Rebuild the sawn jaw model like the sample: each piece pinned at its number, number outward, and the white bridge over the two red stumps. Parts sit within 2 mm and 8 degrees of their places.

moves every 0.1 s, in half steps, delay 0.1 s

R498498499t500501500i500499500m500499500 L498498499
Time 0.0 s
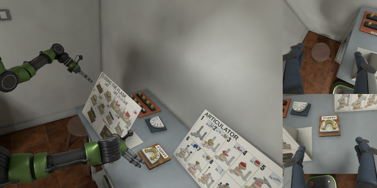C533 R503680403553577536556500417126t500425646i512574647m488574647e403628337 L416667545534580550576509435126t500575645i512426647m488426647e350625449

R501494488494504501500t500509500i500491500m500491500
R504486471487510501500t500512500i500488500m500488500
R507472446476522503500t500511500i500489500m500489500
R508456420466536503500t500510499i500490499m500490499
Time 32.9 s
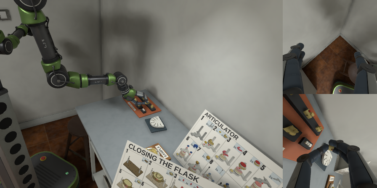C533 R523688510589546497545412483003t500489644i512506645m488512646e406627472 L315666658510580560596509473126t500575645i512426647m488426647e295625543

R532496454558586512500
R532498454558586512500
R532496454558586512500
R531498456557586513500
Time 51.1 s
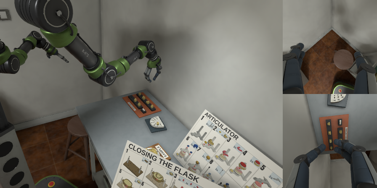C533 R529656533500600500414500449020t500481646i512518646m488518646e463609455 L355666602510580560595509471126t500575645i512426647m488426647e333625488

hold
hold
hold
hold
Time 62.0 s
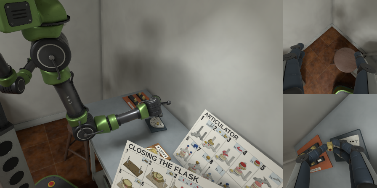C533 R544689488526589537513535407011t500486645i512514646m488514646e455657420 L355699602511580559595509471126t500575645i512426647m488426647e333657488

R519510457423484539500
R513516468438492535500
R507520480459496523500
R503520490
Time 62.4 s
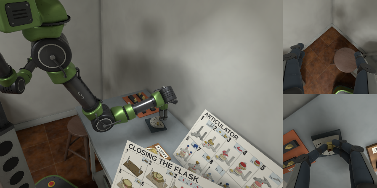C533 R547692481505600501517501402011t500486645i512514646m488513646e470650428 L355699602510580559595509471126t500575645i512426647m488426647e333657488

R499514494
hold
hold
hold
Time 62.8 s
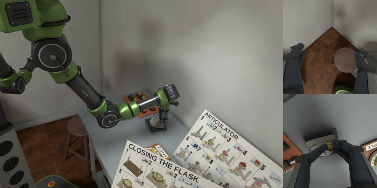C533 R547694479501600495518495402011t500486645i512514646m488513646e472649429 L355699602511580559595509471126t500575645i512426647m488426647e333658488

hold
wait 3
R498506499502500501500
R500512500503498502500
R500516500
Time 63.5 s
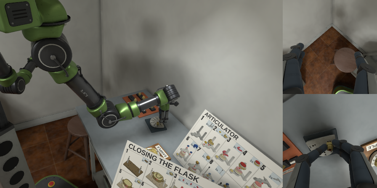C533 R547695480501600495518495402011t500486645i512514646m488513646e472649429 L355699602511580559595509471126t500575645i512426647m488426647e333657488

R500516500
R498512499
R497508498
hold
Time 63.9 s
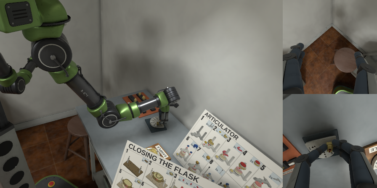C533 R547697480500600496519496402011t500486645i512514646m488513646e472649428 L355699602511580559595509471126t500575645i512426647m488426647e333657488

R497504498
hold
R497504498
R498504499
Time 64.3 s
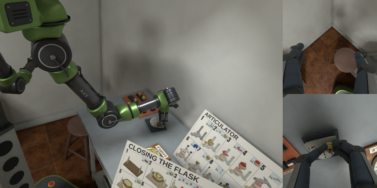C533 R547698480500600496519496402011t500486645i512514646m488513646e472649428 L355699602511580559595509471126t500575645i512426647m488426647e333657488

R498504499
hold
R498500499
hold
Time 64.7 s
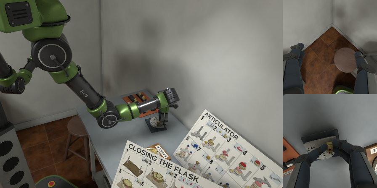C533 R547699480500600496519496402011t500486645i512514646m488513646e472649428 L355699602511580559595509471126t500575645i512426647m488426647e333657488

hold
R498500499t500506498i500495498m500494497
R498502499
R498506499
R498508499
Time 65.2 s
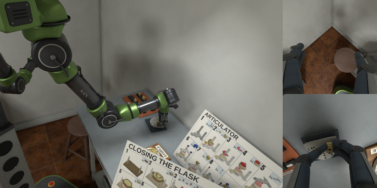C533 R547699480500600496519496402011t500486645i512514646m488513645e472649428 L355699602511580559595509471126t500575645i512426647m488426647e333657488

hold
R498506499
hold
hold
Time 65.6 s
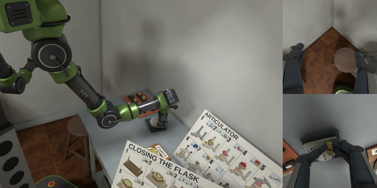C533 R547700480500600496519496402011t500486645i512514646m488513645e471649428 L355699602511580559595509471126t500575645i512426647m488426647e333657488

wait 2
Rt500503499i500497499m500497499
Rt500499500i500499500m500499500
Rt500498500i500502500m500501500
Rt500498500i500502500m500502500
Ri500502500
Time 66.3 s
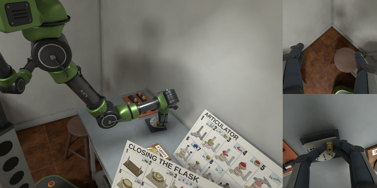C533 R547700480500600496519496402014t500484645i512515646m488514646e471649428 L355699602511580559595509471126t500575645i512426647m488426647e333657488

hold
R498494499t500499500
R498486499
R498476499t500499500m500501500
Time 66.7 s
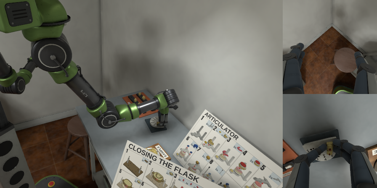C533 R547700480500600496519496402016t500483645i512516646m488515646e471649428 L355699602511580559595509471126t500575645i512426647m488426647e333657488

R498464499t500498500i500501500m500502500
R496456502507500497500m500502501
R493456507515500489500t500499501i500502501m500502501
R486462520531502480500t500499501
